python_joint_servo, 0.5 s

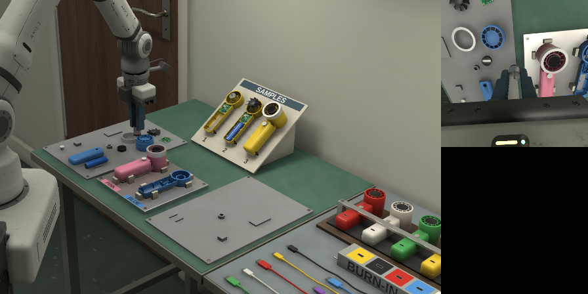R joints 28 42 103 1 36 20, 538 -255 107, 0 0 -100, -75 -66 -1, 18. Torso joints 550. Base. Camera -1230 -451 942, 89 -1 -45, 0 -100 2
arm.servo_j([0.493, 0.726, 1.789, 0.010, 0.624, 0.344])
arm.gripper.move(0.018)
torso.move(0.550)
base.move(0.000, 0.000, 0.000)

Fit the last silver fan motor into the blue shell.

arm.servo_j([0.724, 0.685, 1.879, 0.003, 0.579, 0.118])
arm.gripper.move(0.000)
